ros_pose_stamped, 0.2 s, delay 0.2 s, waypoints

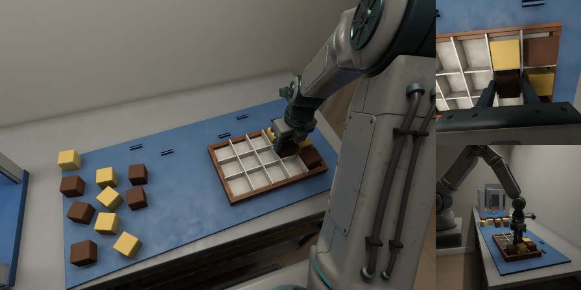R 478 -202 70, 0 0 -100, 4 -100 0, 47. Base. Camera 130 134 696, 54 -18 -82, -31 -95 1
pose: {position: {x: 0.4777, y: -0.2016, z: 0.0697}, orientation: {x: -1.000, y: -0.022, z: 0.001, w: 0.001}}
gripper: {position: 0.0470}
base: {forward: 0.0000, left: 0.0000, turn_left: 0.000}

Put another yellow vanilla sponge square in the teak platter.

pose: {position: {x: 0.4775, y: -0.2013, z: 0.0867}, orientation: {x: -1.000, y: -0.022, z: 0.000, w: 0.001}}
